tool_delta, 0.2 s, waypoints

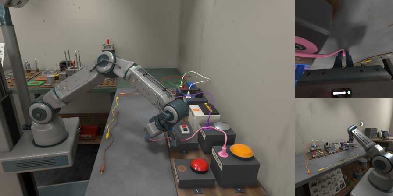R 6 478 748, -41 77 49, -76 0 -65, 10. Camera 495, 0 37 93, 100 0 0

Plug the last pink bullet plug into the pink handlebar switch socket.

R485501480496506495490
